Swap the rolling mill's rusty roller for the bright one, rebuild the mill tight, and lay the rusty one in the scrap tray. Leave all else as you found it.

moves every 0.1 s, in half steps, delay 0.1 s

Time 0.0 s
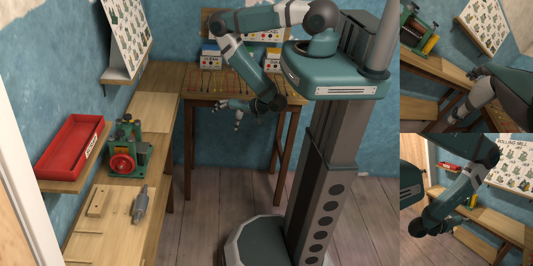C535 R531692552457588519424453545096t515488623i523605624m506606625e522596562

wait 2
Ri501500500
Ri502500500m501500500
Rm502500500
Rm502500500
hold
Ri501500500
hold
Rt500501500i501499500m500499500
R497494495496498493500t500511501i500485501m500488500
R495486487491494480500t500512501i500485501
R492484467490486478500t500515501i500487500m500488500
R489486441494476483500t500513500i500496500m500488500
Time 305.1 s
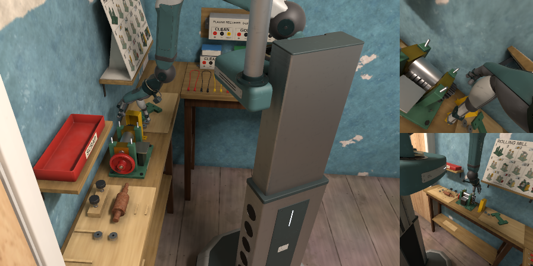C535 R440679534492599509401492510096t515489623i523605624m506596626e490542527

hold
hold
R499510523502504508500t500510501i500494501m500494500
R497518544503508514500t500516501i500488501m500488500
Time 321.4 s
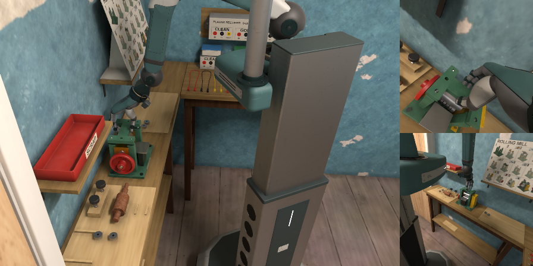C535 R436678510502600497400502506029t515524624i523568625m507568625e490541513

R502504501
hold
Rt506543480i498477492
hold
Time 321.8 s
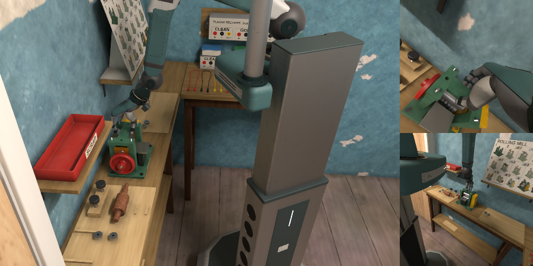C535 R436680510502600497400502506029t515524624i524568625m507568625e489543513

R502502500t504534487i498482495m498484494
Rt501512497i498494498m499494498
Rt499499500i498501500m500501500
Rt500497500i499503500m501503500
Rt500496500i499505500m501505500
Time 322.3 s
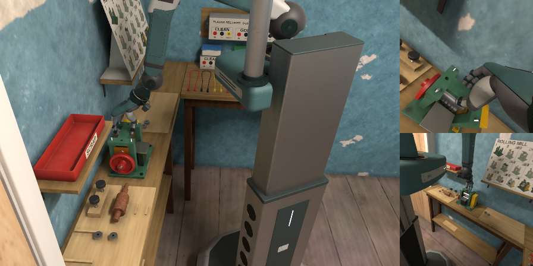C535 R436680510501600497400502506032t515522624i524569625m507569625e489543513

Rt500491500i500510500m500511500
Rt500493500i500508500m499508500
Rt500497500i500503500m499503500
Rt500501500
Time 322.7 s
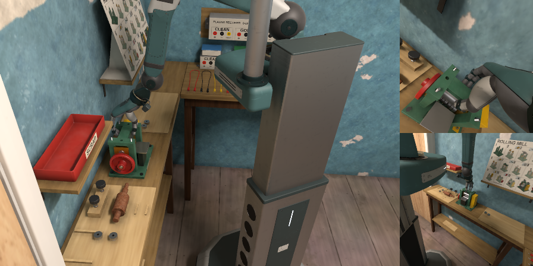C535 R436681510502600497400502506048t515515624i523578626m507579625e489543513

Ri500499500
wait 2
R500478500t500504500i500498500m500498500
R501456496t501518497i500491499m500492498
R512456474500494500500t500507499i500496499m500497499
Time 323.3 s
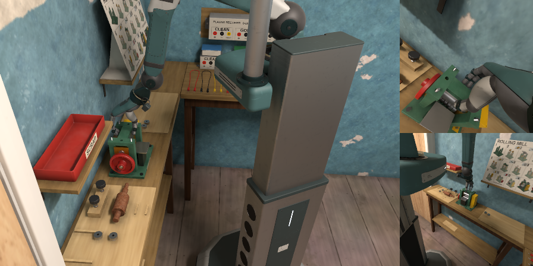C535 R436679510502600497400502506046t515516624i523577626m506577625e489541513

R524470449500488500500t501521495i499488498m500489497
R533488426500482502500t499493501i500502500m500501501
R538502412500478502500
R534514403500476500500
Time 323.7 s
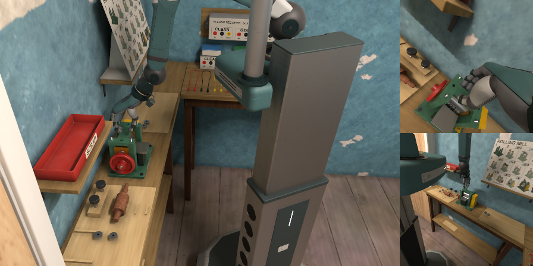C535 R440672500501600497400501498021t516533622i523568624m506569623e493535507

R523520400500476500500m500502501
R508528401500476502500
R496534408500478502500
R490534420500484500500
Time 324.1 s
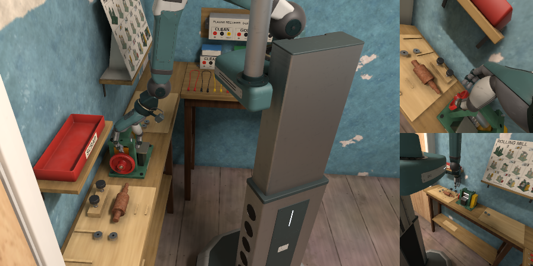C535 R445676479501600498402500480038t515520624i523573625m506574625e493538495

R485530432500488500500
R481532433500488500500
R478538427500486500500
R476542421500486502500
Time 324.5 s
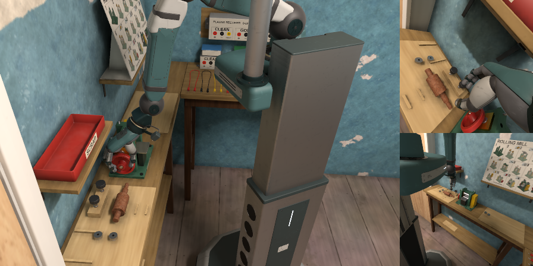C535 R441684464501600499405501468038t515520624i523573625m506574625e491547485

R475544416499486502500
R476546411500486502500
R475546409500486500500
R476544411500486502500
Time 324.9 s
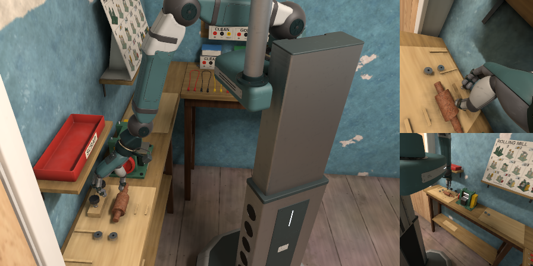C535 R436694445501600500409501458038t515520624i523573625m506574625e491560476

R478544413499486502500
R482540420499488502500
R485534430500490502500
R488524451500494500500
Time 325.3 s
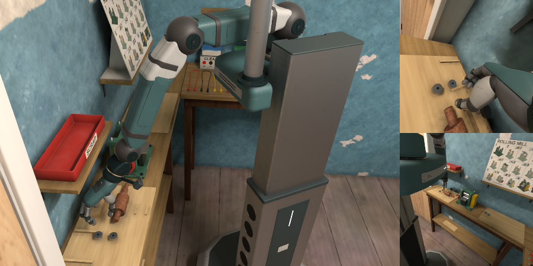C535 R430704427500600500414500449038t515520624i523573625m506574625e493576468

R493512473498498500500
R499504488
hold
hold
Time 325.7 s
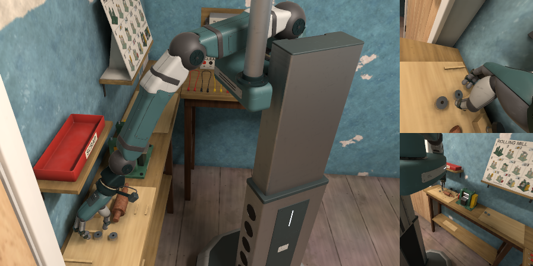C535 R429707420500600500415500447038t515520624i523573625m506574625e495584466

hold
R500512502
R503524503
R503524503
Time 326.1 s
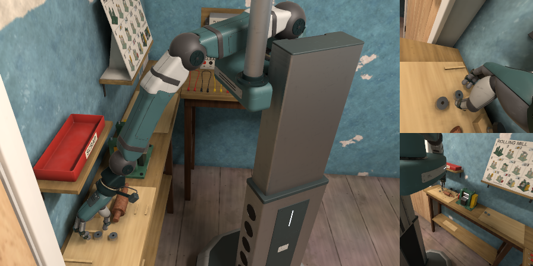C535 R429708420500600500415500447038t515520624i523573625m506574625e495585466

R500516502
R500510502
hold
hold
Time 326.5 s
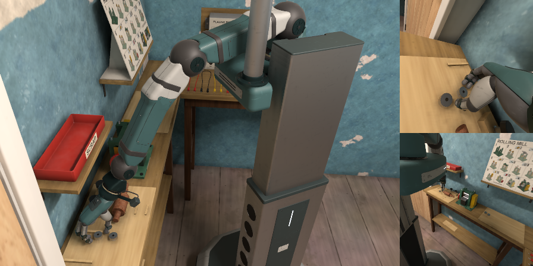C535 R429712420500600500415500447038t515520624i523573625m506574625e496589467

hold
Rt500505501i500496501m500495500
hold
Rt500505500i500496500m500495500
Rt500506500i500494500m500495500
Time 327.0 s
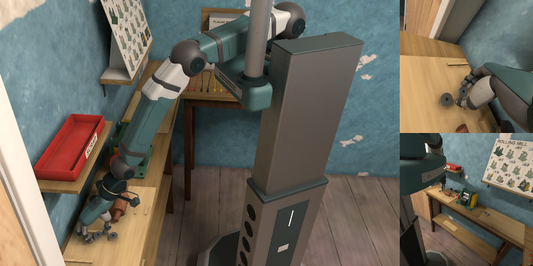C535 R429712420500600500415500447031t515524625i523570626m506569625e496589467

Rt500506500i500494500m500495500
Rt500505500m500495500
Rt500500499i500494500m500495500
Ri500498500m500495500
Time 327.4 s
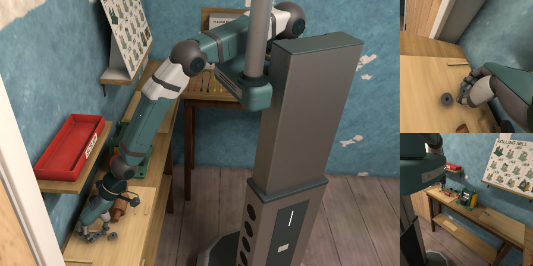C535 R429712420500600500415500447020t515529625i523565626m506564626e496589467

Rt500505499i500497499m500499499
Rt501514497i500496498m500497498
Rt502518496i499494498m500496498
Rm500495498
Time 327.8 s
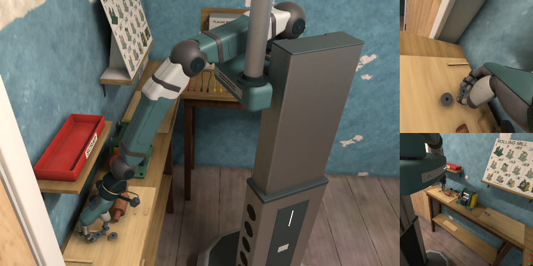C535 R429712420500600500415500447018t515530624i524563625m506562625e496589467

Rt501514496i499493498m499494498
Rt501513496i499492497
hold
hold
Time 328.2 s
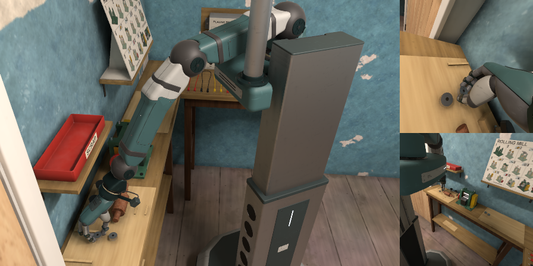C535 R429712420500600500415500447017t515531624i524564625m506562625e496589467

R501476506
R503452520500502502500
R507450552499506502500t501514496m500494497
R512458583497512505500t501513496
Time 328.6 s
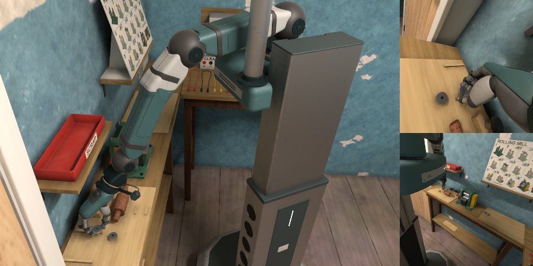C535 R429706423499600500415499448017t515531624i524563625m506562625e495582467

R514462599497514505500t501514496
R515462601497516505500t502516495i498491498
R515460601497516505500t502518494i498490497m500493497
R514458599497516505500t502519494i498489497m500492497
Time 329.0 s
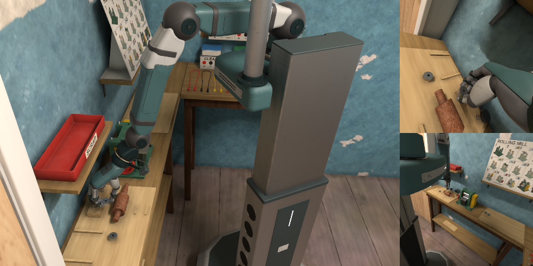C535 R433697444494600497410494458016t515531624i524563625m506562625e491567475

R514456598499516504500
R514456591499514504500
R512458575499512504500
R509462562500512502500
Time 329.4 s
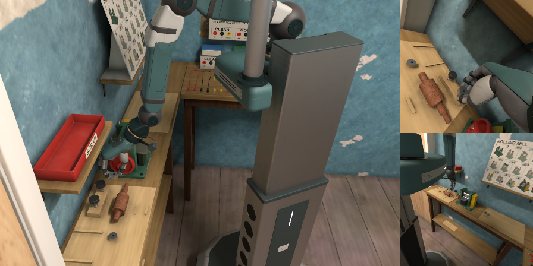C535 R436688464490599496406489469016t515531624i524563625m506562625e489554485

R504460565500512500500
R496456575501514498500
R479454583502518493500t501517494i499490497m500493497
R466456587502520491500t501515495i499491497m500494497
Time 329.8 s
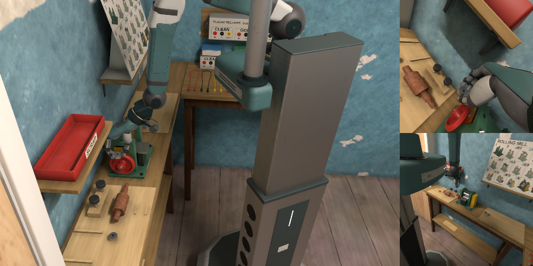C535 R436678479490599498403490479016t515531624i524563625m506562625e490545493

R461464582503518489500t501514496m500495498
R460476570503514487500t501516495m500494497
R469492549502510491500t502518494i498490497m500493497
R482506529501506496500t502516495i498491497
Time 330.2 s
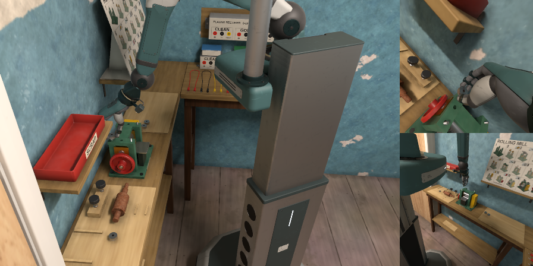C535 R428672495498600500400498491016t515531624i524563625m506562625e491538504

R493508514t502513496i499492498m500495498
hold
hold
hold
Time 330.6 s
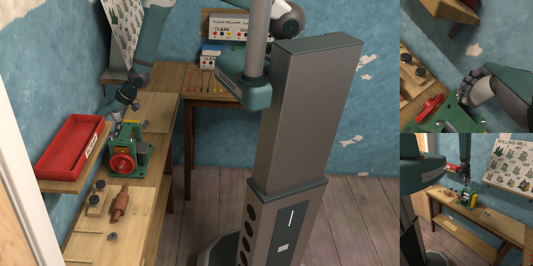C535 R427673497500600500400500492017t515531624i524563626m507562625e490540506

R502500501
R504502501
R504506501
R502510501
R500510500
